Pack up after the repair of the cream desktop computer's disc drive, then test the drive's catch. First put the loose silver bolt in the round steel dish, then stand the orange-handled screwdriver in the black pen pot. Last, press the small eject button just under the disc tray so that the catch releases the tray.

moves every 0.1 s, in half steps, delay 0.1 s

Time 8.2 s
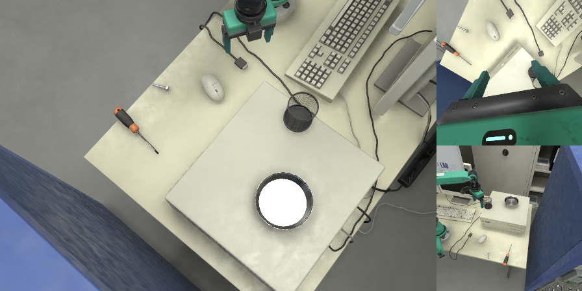C573 R516736388500600500595500531091

R405590518500462500500
R405590518500462500493
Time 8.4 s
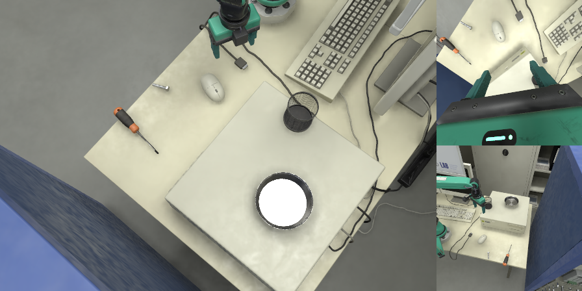C573 R508743389500600500591500542084

R406592521500462500500
R406592521500462500493
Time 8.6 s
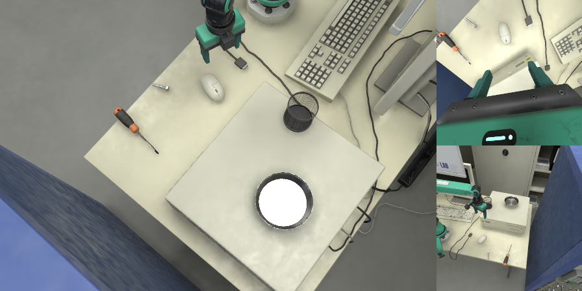C573 R500751391500600500586500551077

R406592521500462500500
R406592521500464500493
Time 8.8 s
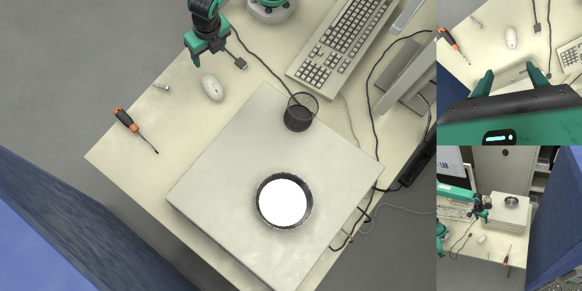C573 R492759392500600500579499561070

R406590521499464502500
R406590521499462502493
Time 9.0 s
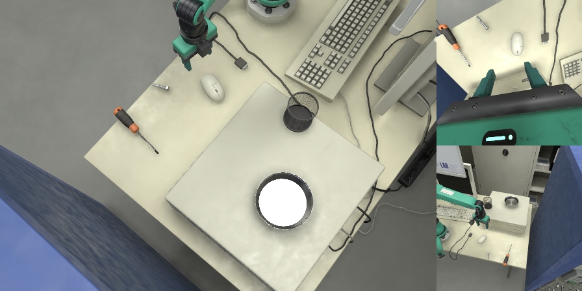C573 R484766394500600501573499569063

R404590520499462502500
R404592520500462500490
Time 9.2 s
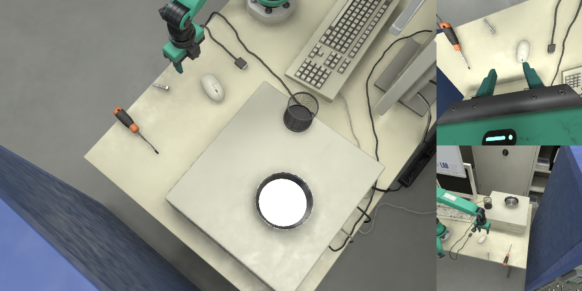C573 R476774396500600500564500576056

R407594520500464500500
R410594519500464500500
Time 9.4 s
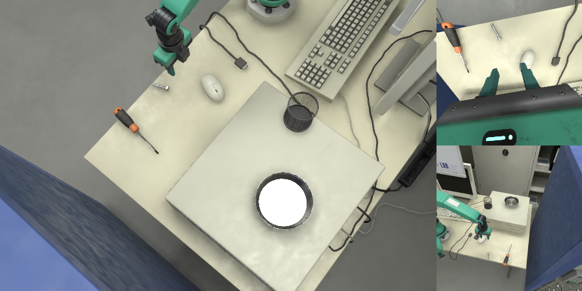C573 R468782398500600500556500583046

R419596517499468502500
R430596513499472502500
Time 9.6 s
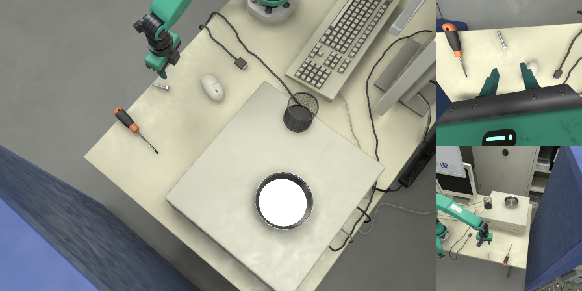C573 R460790399500600500547499588046

R448586510499480502500
R468572505
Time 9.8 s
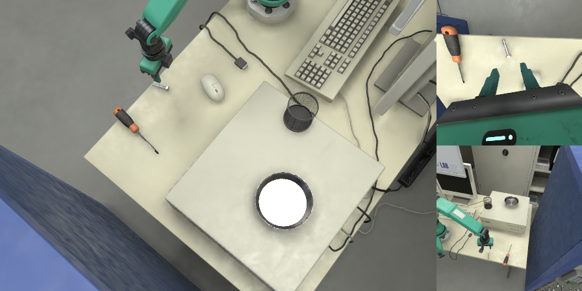C573 R456796400500600500541500591046

R485548503500494500500
R494526501500498500500
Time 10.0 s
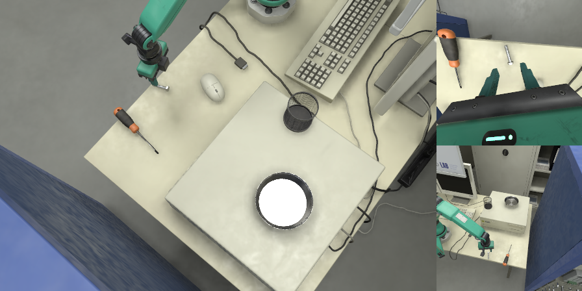C573 R452804401500600500537500593046

hold
hold
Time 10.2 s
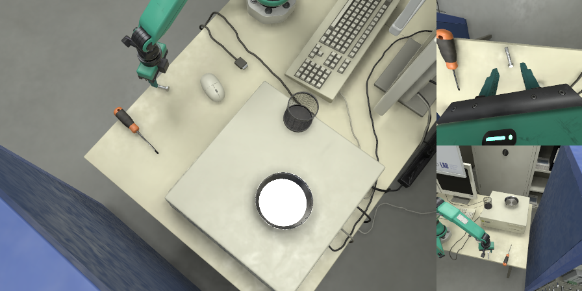C573 R452806401500600500536500593046

hold
R500516500
R499534502
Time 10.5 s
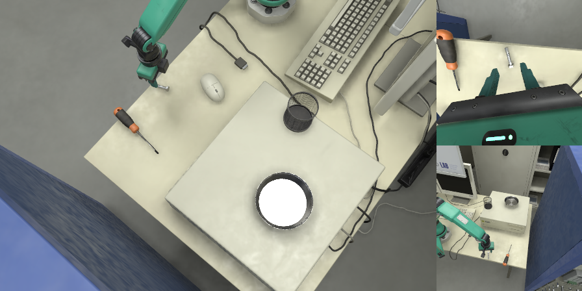C573 R452806401500600500536500593046

R500554503500498500500
R499562502
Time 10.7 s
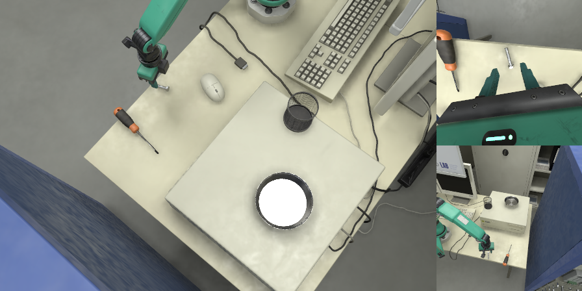C573 R452808401500600500536500593046

R499562502
R500556500
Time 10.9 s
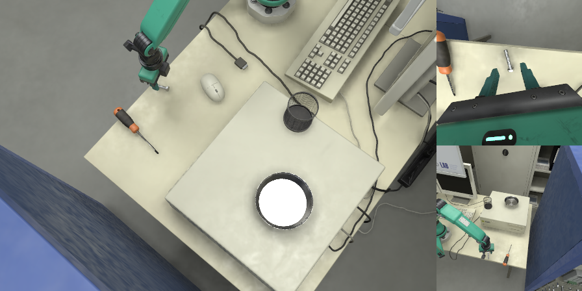C573 R452813401500600500536500593046

R500546500
R500538500
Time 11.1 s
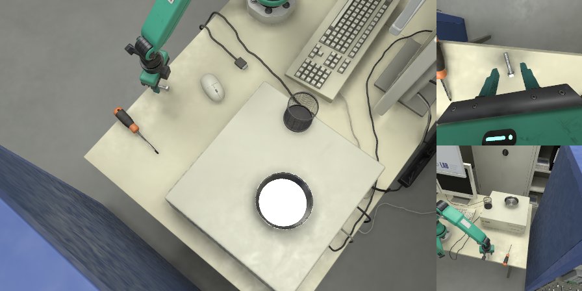C573 R451818401500600500535500594046

R500524500
hold
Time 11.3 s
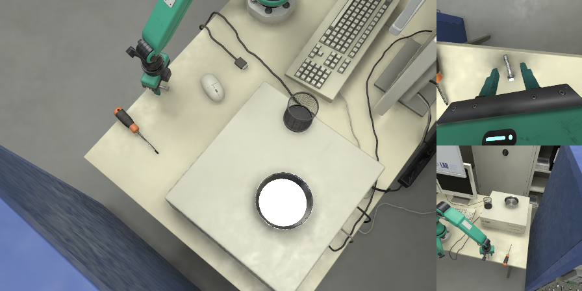C573 R451821401500600500535500594046

R500504500
hold
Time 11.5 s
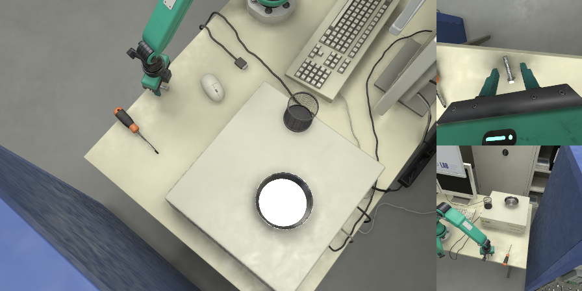C573 R451823401500600500535500594046

R500500500500500500460
R500500500500500500460
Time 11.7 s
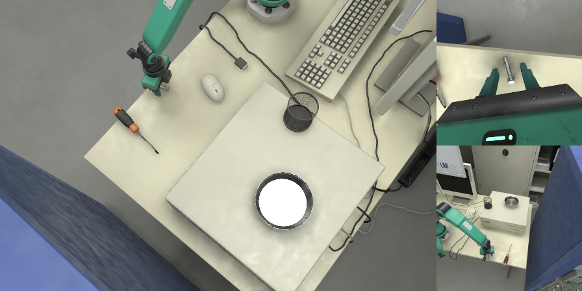C573 R451823401500600500535500594046

R500500500500500500460
R500500500500500500477
